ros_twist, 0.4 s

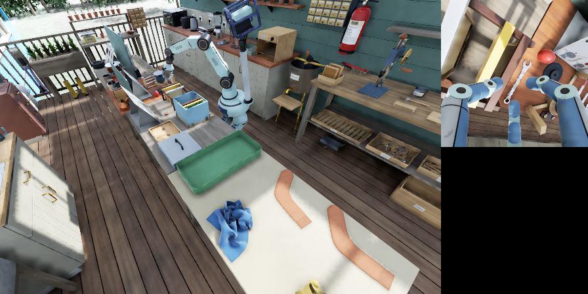R 363 -427 224, 22 -22 -95, -3 -98 22, 39, tips 0 -28 146, 24 14 147, -23 13 146. Base. Camera 1000 1305 984, -41 -58 -70, -79 61 -5

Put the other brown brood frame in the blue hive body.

twist: {linear: {x: -0.002, y: -0.020, z: -0.086}, angular: {x: 0.42, y: 0.37, z: -0.01}}
gripper: {position: 0.039}
thumb: {thumb_x: 0.000, thumb_y: 0.000, thumb_z: 0.000}
index: {index_x: 0.000, index_y: 0.000, index_z: 0.000}
middle: {middle_x: 0.000, middle_y: 0.000, middle_z: 0.000}
cmd_vel: {linear: {x: 0.000, y: 0.000}, angular: {z: 0.000}}
